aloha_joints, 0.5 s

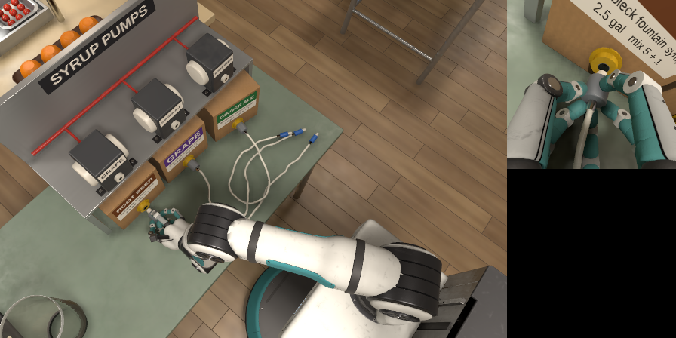R joints -24 90 88 25 -60 107, 656 168 42, 88 -1 -47, -16 -95 -27, 22, tips 0 -22 146, 28 -9 147, 10 18 146, -9 11 143, -14 -3 143. Torso joints 954. Base. Camera 245 256 1321, 21 -31 -93, -77 -64 4
[-0.425, 1.564, 1.535, 0.444, -1.044, 1.868, 0.14, 0.000, -0.022, 0.146, 0.028, -0.009, 0.147, 0.010, 0.018, 0.146, -0.009, 0.011, 0.143, -0.014, -0.003, 0.143, 0.954, 0.000, 0.000, 0.000]

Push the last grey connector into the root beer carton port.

[-0.405, 1.573, 1.480, 0.435, -1.002, 1.845, 0.05, -0.001, -0.017, 0.144, 0.023, -0.007, 0.145, 0.009, 0.008, 0.141, -0.009, 0.012, 0.143, -0.015, -0.001, 0.143, 0.954, 0.000, 0.000, 0.000]
